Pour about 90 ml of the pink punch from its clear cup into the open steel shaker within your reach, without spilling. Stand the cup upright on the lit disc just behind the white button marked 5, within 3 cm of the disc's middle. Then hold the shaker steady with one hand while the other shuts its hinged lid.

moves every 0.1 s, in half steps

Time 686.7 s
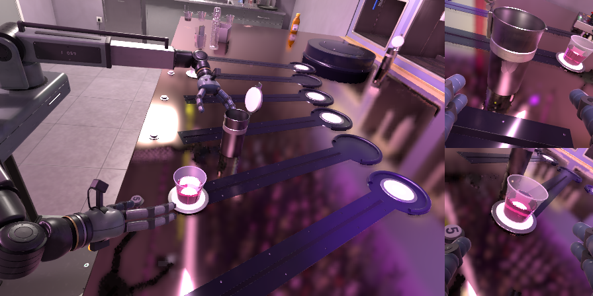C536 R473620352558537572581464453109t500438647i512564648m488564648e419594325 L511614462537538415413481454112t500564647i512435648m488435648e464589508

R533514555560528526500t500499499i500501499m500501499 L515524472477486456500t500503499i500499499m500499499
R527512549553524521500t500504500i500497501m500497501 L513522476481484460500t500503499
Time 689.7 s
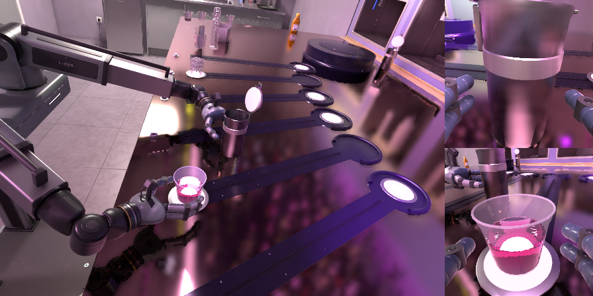C536 R491629375566519573574500433092t500444646i512553647m488553647e430610342 L523624444553514417416500446096t500558645i512445647m488445647e466610492

R518508522t500503500i500498500m500498500 L515506478t500497500i500502500m500502500
R514506514t500503500 L509504483t500501500i500501500m500501500
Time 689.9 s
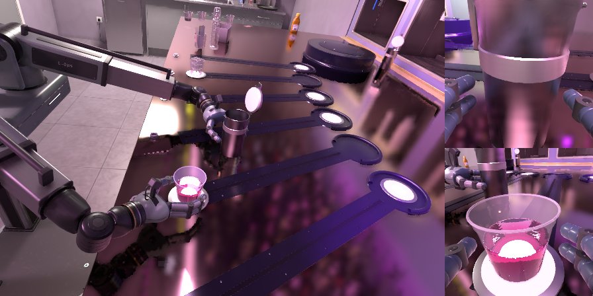C536 R493629377566519573574500433089t500445646i512552647m488552647e431611344 L524625442553514417416500446093t500556645i512446647m488446647e468611490

R510502510i500497500m500497500 L506502489t500497500i500504500m500504500
Ri500499500m500499500 L503500494t500498500i500501500m500501500
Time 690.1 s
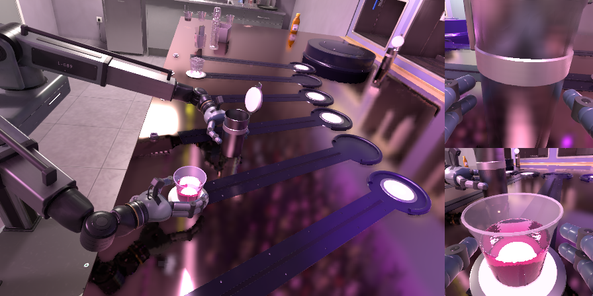C536 R494630378566519573574500433087t500447646i512551646m488551646e432611344 L525626441554514417416500446093t500557645i512447647m488447647e468611489

R500498503t500503500i500497500m500497500 Lt500495500i500503500m500503500
Rt500501500i500501500m500501500 Lt500499500i500499500m500499500
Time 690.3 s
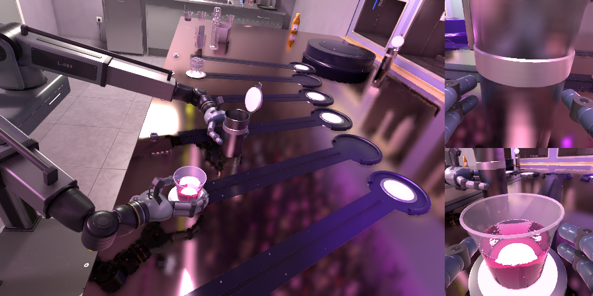C536 R494630378566519573574500433085t500448646i512550646m488550646e432611345 L525626441554514417416500446089t500554645i512448647m488448647e468611489

Rt500511500i500488500m500488500 Lt500490500i500512500m500512500
Rt500511500i500488500m500488500 Lt500490500i500512500m500512500
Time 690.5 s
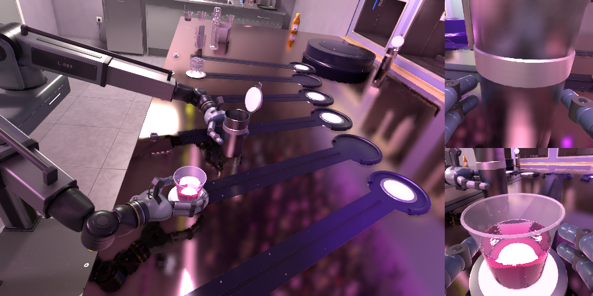C536 R494630378566519573574500433081t500450646i512548647m488548647e432611345 L525626441554514417416500446085t500552645i512450647m488450647e468611489

Ri500488500m500488500 Lt500490500i500512500m500512500
Rt500496500i500488500m500488500 Lt500502500i500507500m500512500
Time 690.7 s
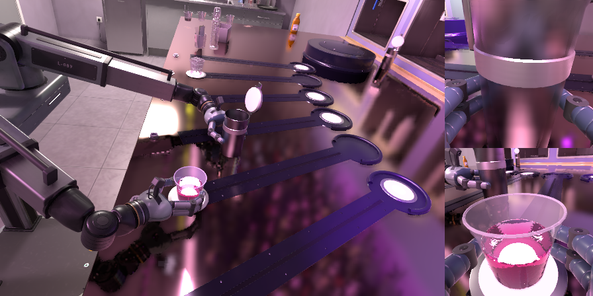C536 R494630378566519573574500433066t500457646i512541647m488539647e432611345 L525626441554514417416500446072t500547645i512457647m488457647e468611489

Ri500499500m500497500 Lt500502500i500502500m500502500
Rt500500499i500498500 Lt500496500i500504500m500503500
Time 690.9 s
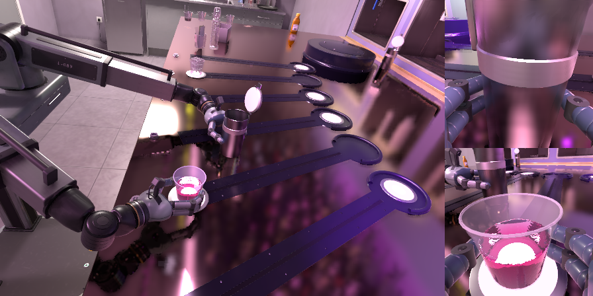C536 R494630378566519573574500433066t500452646i512537647m488535647e432611345 L525626441554514417416500446073t500550645i512459647m488460647e468611489

Rt500510499i500499499m500498499 Lt500488500i500505500m500503500
Rt500513499i500490499m500492499 Lm500505499
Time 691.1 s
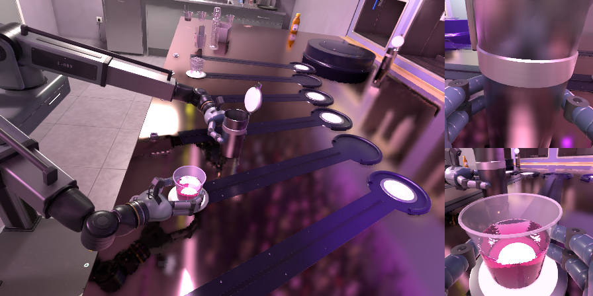C536 R494630378566519573574500433065t500454645i512538647m488535646e432611345 L525626441554514417416500446072t500548646i512459647m488459647e468611489

Lt500487499i500510499m500509499
Rt500511499i500487498m500490498 Lm500510499
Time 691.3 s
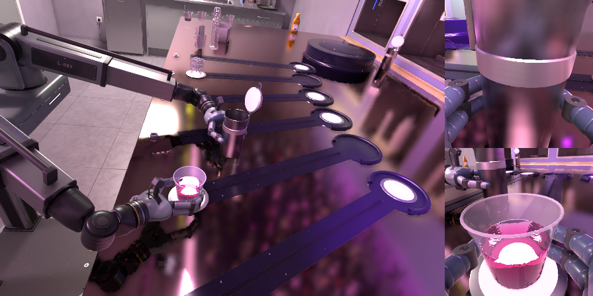C536 R494630378566519573574500433062t500456645i512537647m488534646e432611345 L525626441554514417416500446071t500547646i512458647m488459647e468611489

hold
Rm500491499
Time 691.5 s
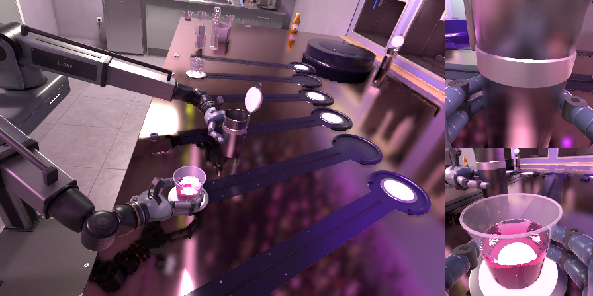C536 R494630378566519573574500433061t500456645i512536646m488533646e432611345 L525626441554514417416500446071t500547645i512458647m488459647e468611489

Rt500512499i500490499m500492499
hold
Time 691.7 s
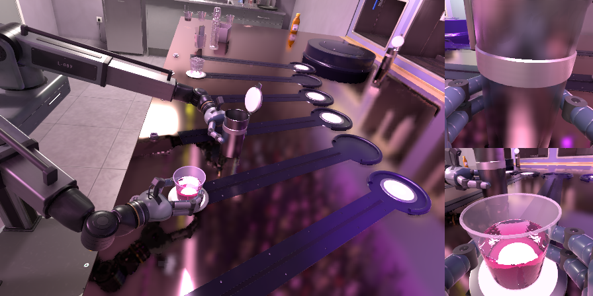C536 R494630378566519573574500433061t500456645i512536646m488533646e432611345 L525626441554514417416500446071t500547645i512459647m488459647e468611489

hold
R501492501
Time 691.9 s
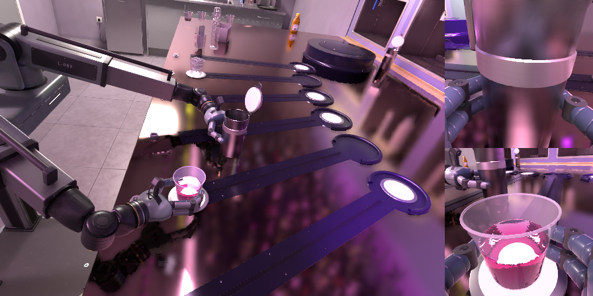C536 R494630378566519573574500433061t500456645i512536646m488533646e432611345 L525626441554514417416500446071t500547645i512459647m488459647e468611489

R500486503
R501472504
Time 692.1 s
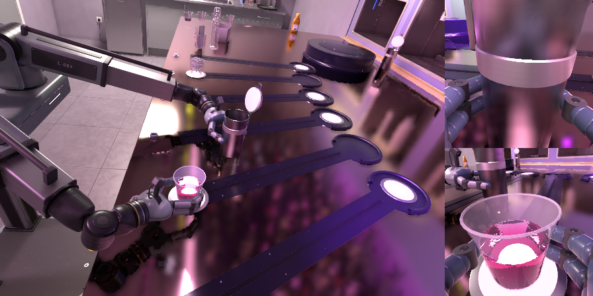C536 R494629378566519573574500433061t500456645i512536646m488533646e432610345 L525626441554514417416500446071t500547645i512459647m488459647e468611489

R501458510
R505442520496500504500
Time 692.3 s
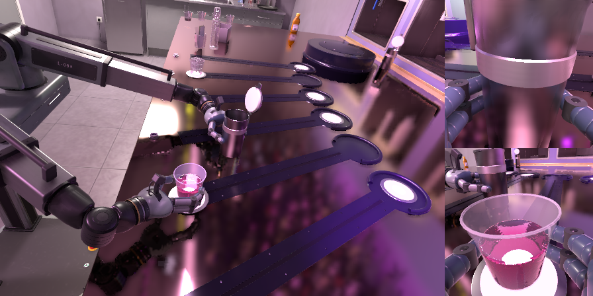C536 R494628378566519573574500433061t500456645i512536646m488533646e432608345 L525626441554514417416500446071t500547645i512459647m488459647e468611489

R510428534491500508500
R517422550486500514500
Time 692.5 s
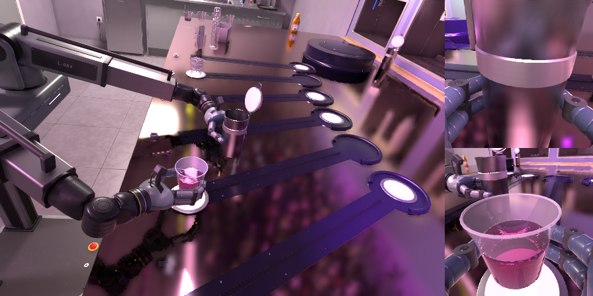C536 R495622381565522573574500433061t500456645i512536646m488533646e433603347 L525626441554514417416500446071t500547645i512459647m488459647e468611489

R520422564484500515500
R524426574483500517500
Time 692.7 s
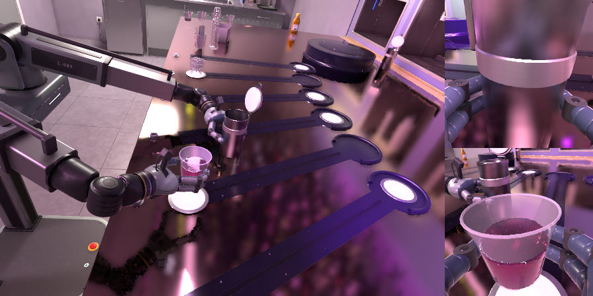C536 R496615386564528571574500433061t500456645i512536647m488533646e434595352 L525626441554514417416500446071t500547645i512459647m488459647e468611489

R526432580481500515500
R532438586481500515500
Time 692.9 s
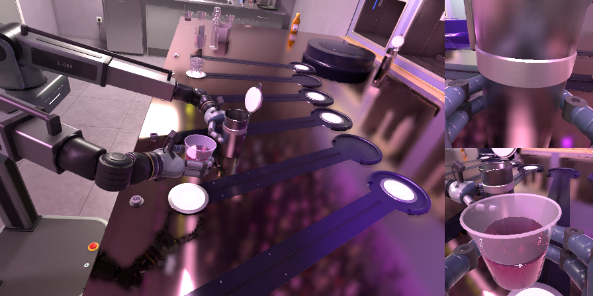C536 R498610392563535570574500433061t500456645i512536647m488533646e437587358 L525626441554514417416500446071t500547645i512459647m488459647e468611489

R532444588483498514500
R535452591484498515500
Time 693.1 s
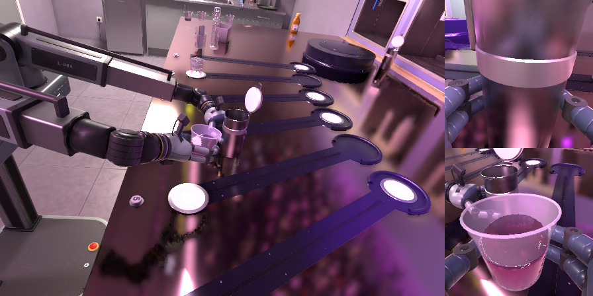C536 R501606399561541568575500433061t500456645i512536647m488533646e440580364 L525626441554514417416500446071t500547645i512459647m488459647e468611489

R536458593483498517500
R536464590483500517500
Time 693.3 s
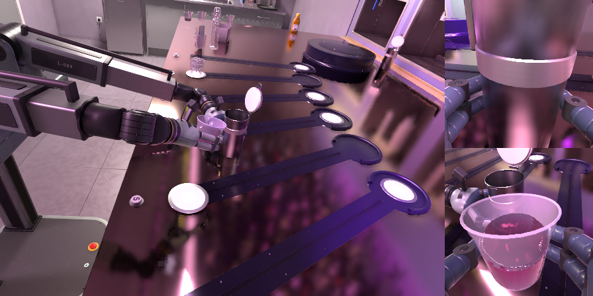C536 R503603405559545567575500434061t500456645i512536647m488533646e444575371 L525626441554514417416500446071t500547645i512459647m488459647e468611489

R536470584481500515500
R534478570483500514500
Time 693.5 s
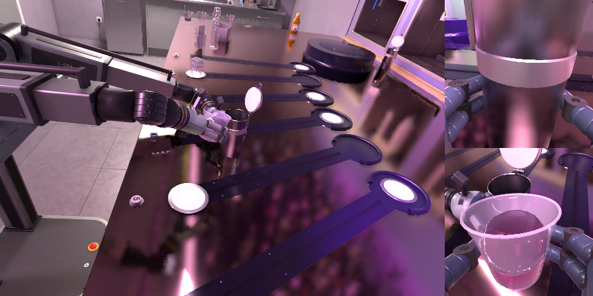C536 R507600414556553564575500434061t500456645i512536647m488533646e448570378 L525626441554514417416500446071t500547645i512459647m488459647e468611489

R530486554486500514500
R522490537
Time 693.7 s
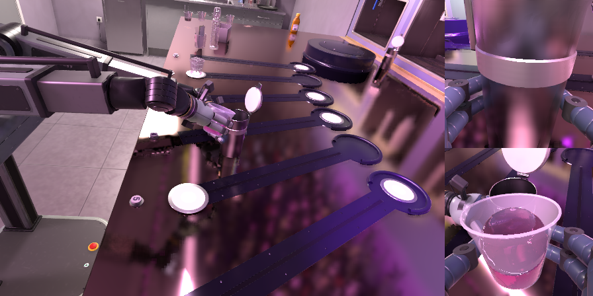C536 R509599419554558561575500434061t500456645i512536647m488533646e452566383 L525626441554514417416500446071t500547645i512459647m488459647e468611489

R515496524
R508496514499500501500
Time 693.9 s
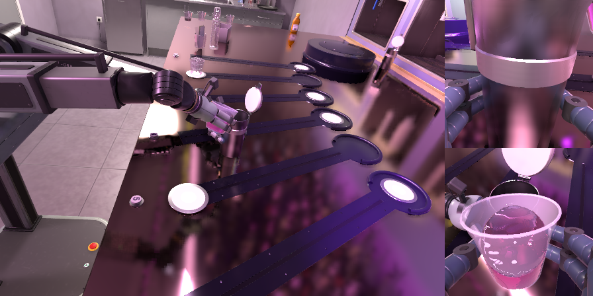C536 R511599421552561560575500434061t500456645i512536647m488533646e454565386 L525626441554514417416500446071t500547645i512459647m488459647e468611489

hold
hold
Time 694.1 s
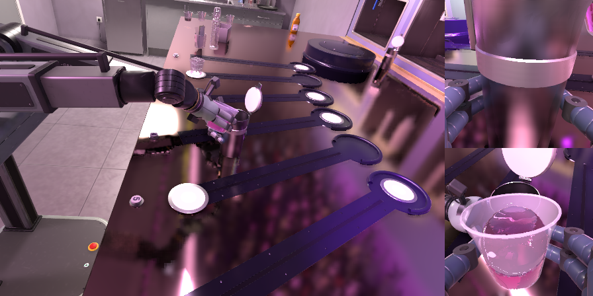C536 R512599422552561560575500434061t500456645i512536647m488533646e455565387 L525626441554514417416500446071t500547645i512459647m488459647e468611489

R499498499
R499498499
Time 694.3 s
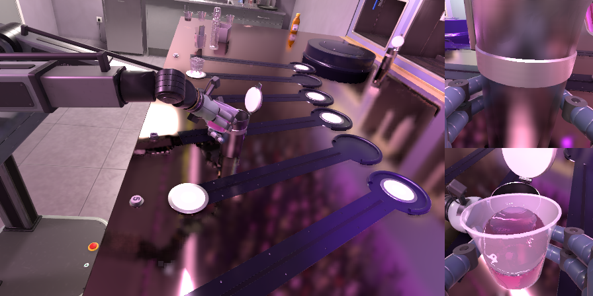C536 R512599422552561560575500434061t500456645i512536647m488533646e455565387 L525626441554514417416500446071t500547645i512459647m488459647e468611489

hold
hold
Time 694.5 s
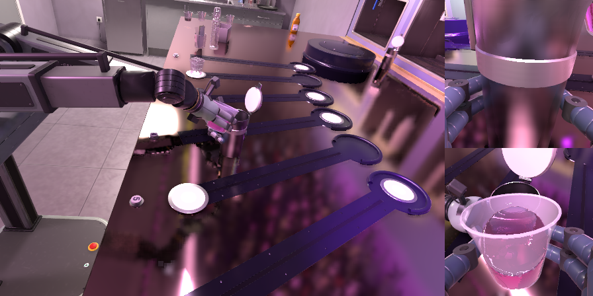C536 R512599422552561560575500434061t500456645i512536647m488533646e455565386 L525626441554514417416500446071t500547645i512459647m488459647e468611489

hold
hold
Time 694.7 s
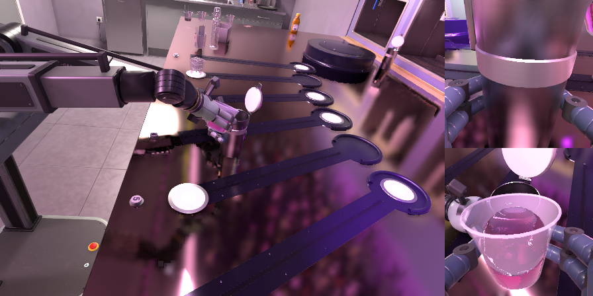C536 R512599422552561560575500434061t500456645i512536647m488533646e455565386 L525626441554514417416500446071t500547645i512459647m488459647e468611489

R501494501497500503500
R503490503493500507500
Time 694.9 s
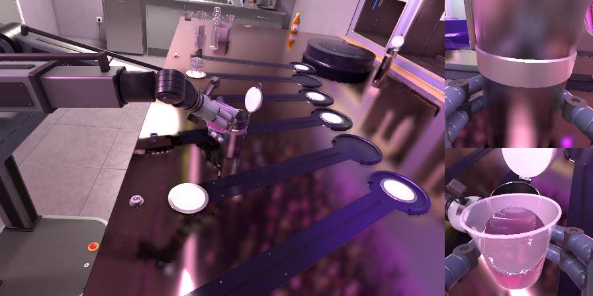C536 R512599422552561560575500434061t500456645i512536647m488533646e455565386 L525626441554514417416500446071t500547645i512459647m488459647e468611489

R504482507486500514500
R507478510480500519500
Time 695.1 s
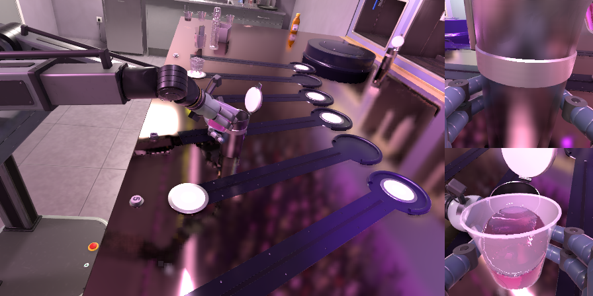C536 R512598422550564558575501434061t500456645i512536647m488533646e456562388 L525626441554514417416500446071t500547645i512459647m488459647e468611489

R508476512474500522500
R508476512474500522500
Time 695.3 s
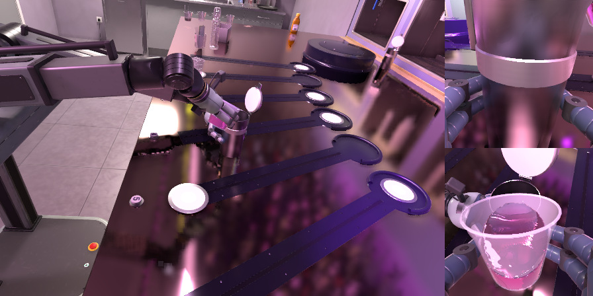C536 R513596423546571553575501434061t500456645i512536647m488533646e460558391 L525626441554514417416500446071t500547645i512459647m488459647e468611489

R508482509475500521500
R504486507478500521500
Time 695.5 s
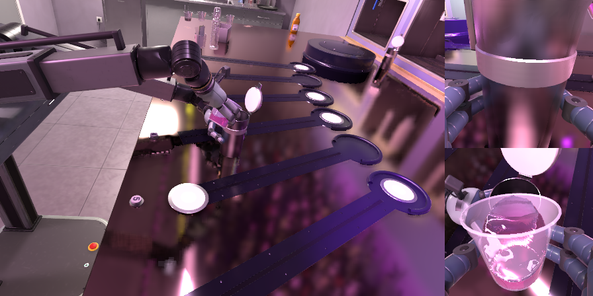C536 R513595424542577548575500434061t500456645i512536647m488533646e463553394 L525626441554514417416500446071t500547645i512459647m488459647e468611489

R504490504480500519500
R503490506481500518500
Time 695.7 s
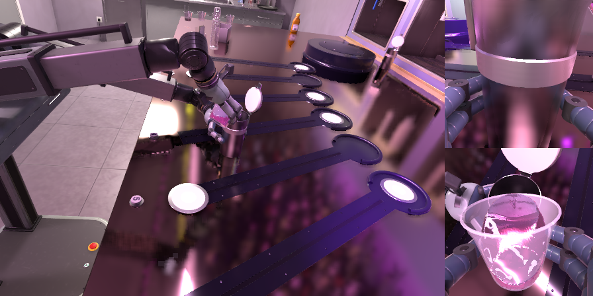C536 R513595424537582543575501434061t500456645i512536647m488533646e466550397 L525626441554514417416500446071t500547645i512459647m488459647e468611489

R503490506481500515500
R504492504481500515500
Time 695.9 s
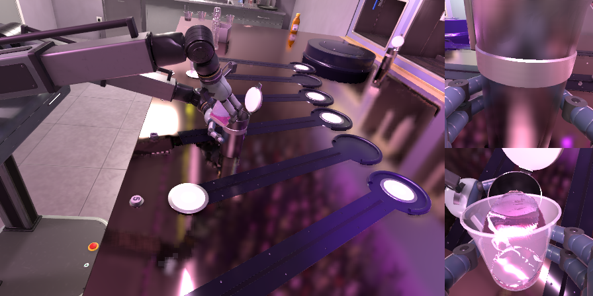C536 R514594424534585540575501434061t500456645i512536647m488533646e469548399 L525626441554514417416500446071t500547645i512459647m488459647e468611489

R504490504481500515500
R504490507483500517500
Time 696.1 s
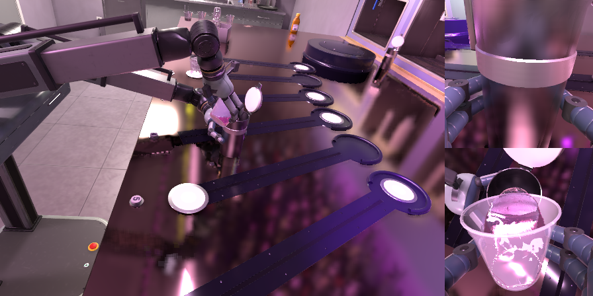C536 R514594425529589534575500434061t500456645i512536647m488533646e472545402 L525626441554514417416500446071t500547645i512459647m488459647e468611489

R504490507483500517500
R506492506484500515500
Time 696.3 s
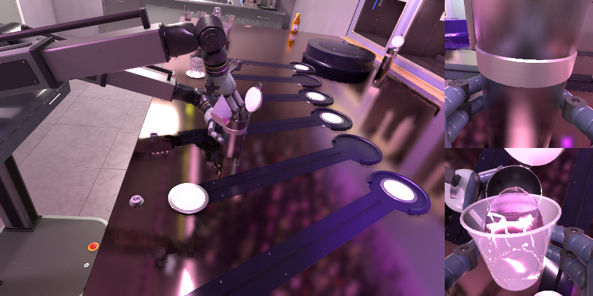C536 R514593425525592529575500434061t500456645i512536647m488533646e475543405 L525626441554514417416500446071t500547645i512459647m488459647e468611489

R504492504487500512500
R503494503491500508500
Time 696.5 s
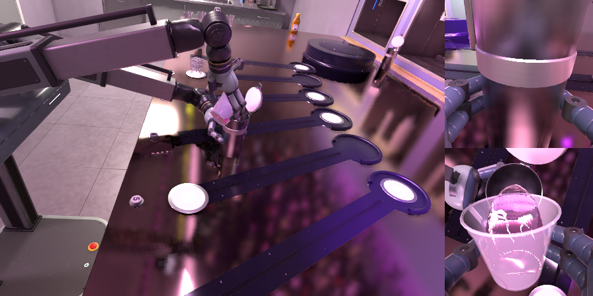C536 R515593426521594525575501434061t500456645i512536647m488533646e478542407 L525626441554514417416500446071t500547645i512459647m488459647e468611489

R500496503494500506500
hold
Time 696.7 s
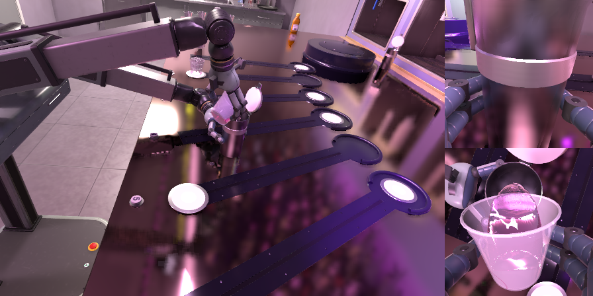C536 R515593426520595523575501434061t500456645i512536647m488533646e479541408 L525626441554514417416500446071t500547645i512459647m488459647e468611489

hold
hold
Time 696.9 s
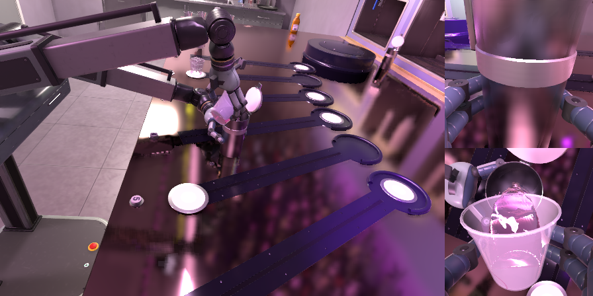C536 R515593426519595523575501434061t500456645i512536647m488533646e479541409 L525626441554514417416500446071t500547645i512459647m488459647e468611489

hold
hold
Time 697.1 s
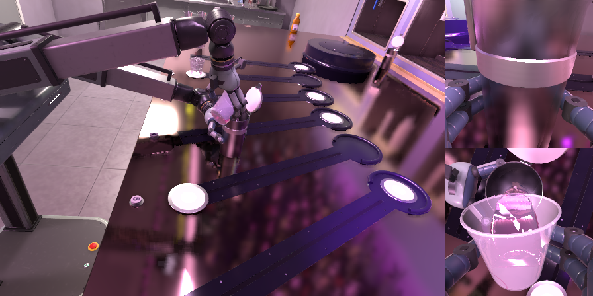C536 R515593426519595523575501434061t500456645i512536647m488533646e479541409 L525626441554514417416500446071t500547645i512459647m488459647e468611489

hold
hold
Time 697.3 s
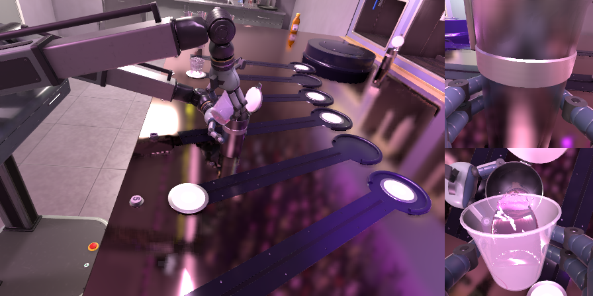C536 R515593426519595523575501434061t500456645i512536647m488533646e479541409 L525626441554514417416500446071t500547645i512459647m488459647e468611489

hold
R497498497504500496500
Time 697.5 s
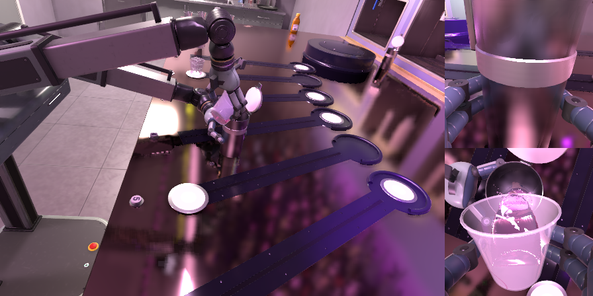C536 R515593426519595523575501434061t500456645i512536647m488533646e479541409 L525626441554514417416500446071t500547645i512459647m488459647e468611489

R496500496509500492500
R493504493517500483500
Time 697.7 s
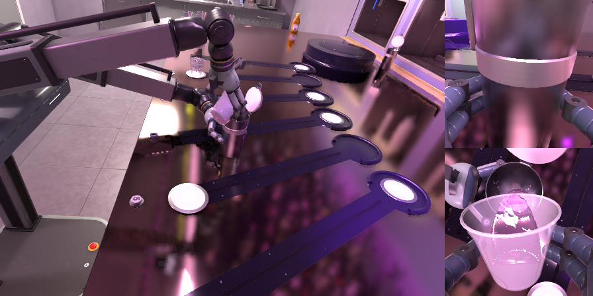C536 R515593426521595524575501434061t500456645i512536647m488533646e478542408 L525626441554514417416500446071t500547645i512459647m488459647e468611489

R492506491525500477500
R490510490530500474500
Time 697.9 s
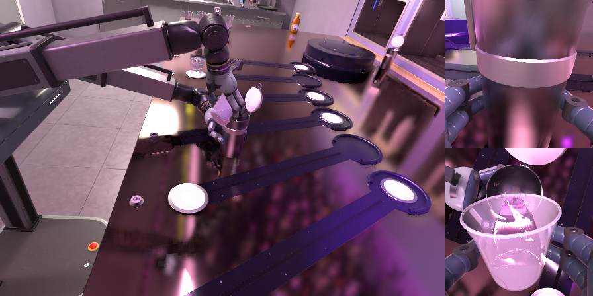C536 R514593425526592530575500434061t500456645i512536647m488533646e474544404 L525626441554514417416500446071t500547645i512459647m488459647e468611489

R490510490533500471500
R490510490535500470500
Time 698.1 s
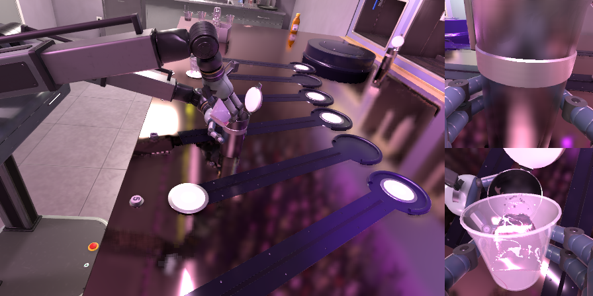C536 R514594425533586538575501434061t500456645i512536647m488533646e469548399 L525626441554514417416500446071t500547645i512459647m488459647e468611489

R489512488535500467500
R488518487535500467500
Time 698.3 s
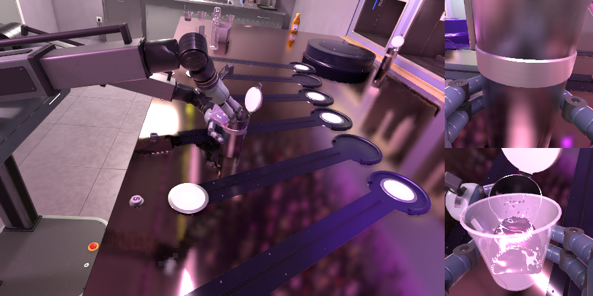C536 R513595424538581544575501434061t500456645i512536647m488533646e464552395 L525626441554514417416500446071t500547645i512459647m488459647e468611489

R485522481536500468500
R473524463535500470500
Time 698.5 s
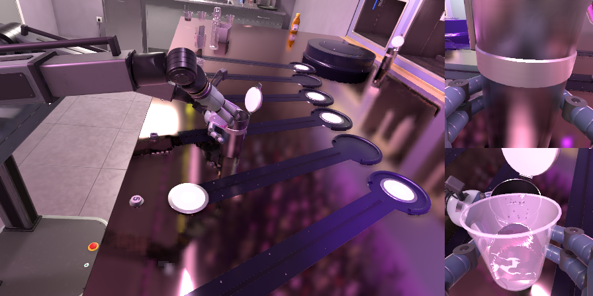C536 R512597423547570554575500434061t500456645i512536647m488533646e459559390 L525626441554514417416500446071t500547645i512459647m488459647e468611489

R460522438532502472500
R451524414528502474500
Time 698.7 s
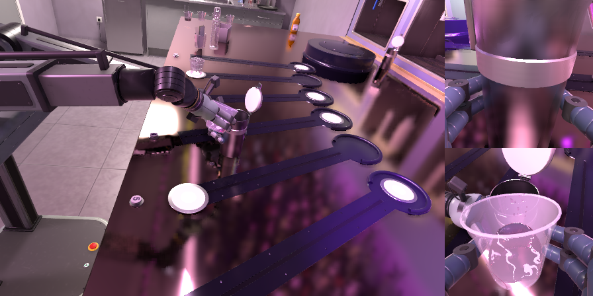C536 R511598421551563559575500434061t500456645i512536647m488533646e453565384 L525626441554514417416500446071t500547645i512459647m488459647e468611489

R450530398526502475500
R452540391525502477500
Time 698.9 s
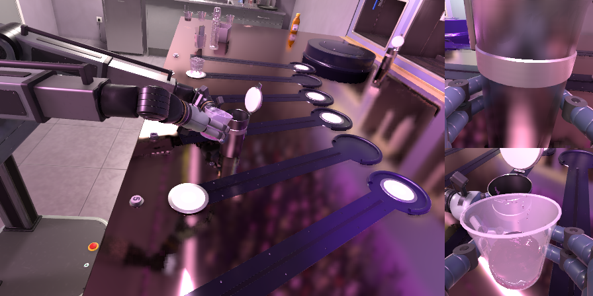C536 R506601411557552564575500434061t500456645i512536647m488533646e447571376 L525626441554514417416500446071t500547645i512459647m488459647e468611489

R456546387523502478500
R459554390522500479500
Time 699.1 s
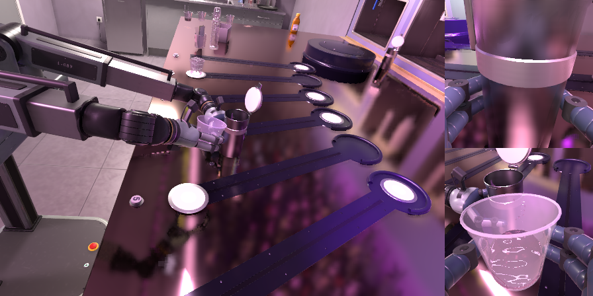C536 R502604402560543567575500433061t500456645i512536647m488533646e441578367 L525626441554514417416500446071t500547645i512459647m488459647e468611489

R462562393520500481500
R466574400523500481500
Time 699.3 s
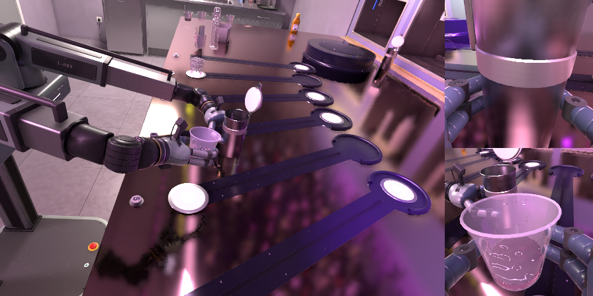C536 R499609393562536570575500433061t500456645i512536647m488533646e437586359 L525626441554514417416500446071t500547645i512459647m488459647e468611489

R468584409523502481500
R475590424519502482500
